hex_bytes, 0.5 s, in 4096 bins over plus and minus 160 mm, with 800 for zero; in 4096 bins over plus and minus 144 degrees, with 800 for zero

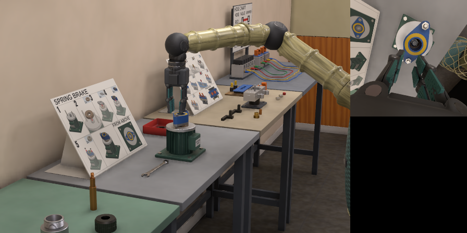R 6 486 2037, 0 100 0, 96 0 -28, 30. Camera 680, 0 25 97, 100 0 0

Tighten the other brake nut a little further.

7EB7F98C48008007E9CE8
